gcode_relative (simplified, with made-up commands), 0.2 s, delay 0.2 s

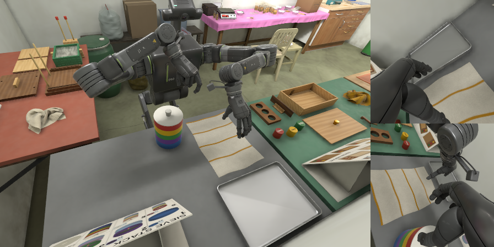R 331 -62 284, 0 -1 -100, 82 58 -1, 70, tips 15 5 124, 24 89 125, 6 89 125, -10 40 66, -22 39 60. L 536 55 180, 0 0 -100, -100 0 0, 96, tips 15 12 123, 21 -106 124, 4 -106 125, -13 -107 122, -28 -104 102. Base. Camera 910 -392 736, -61 35 -72, 45 89 5

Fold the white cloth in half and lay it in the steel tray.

T1 G91 G1 X1.0 Y-1.6 Z-0.4 A0.1 B0.2 C0.0 S69.5
T2 G91 G1 X1.0 Y-1.5 Z-0.4
M100 (base) 33.5 -38.2 2.7
